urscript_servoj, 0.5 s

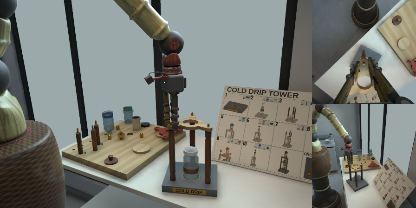R joints 32 17 29 91 1 43 -7, 515 -300 1060, 0 1 -100, 42 91 1, 27. Torso joints 342. Base. Camera -122 -916 1403, 64 71 -29, 73 -68 -4
servoj([0.5593, 0.2883, 0.5121, 1.5891, 0.0095, 0.7500, -0.1298])
rq_move(202)
set_torso([0.342])
set_base([0.000, 0.000, 0.0000])

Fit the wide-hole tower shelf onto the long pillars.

servoj([0.5583, 0.2929, 0.5175, 1.5894, 0.0101, 0.7381, -0.1291])
rq_move(226)
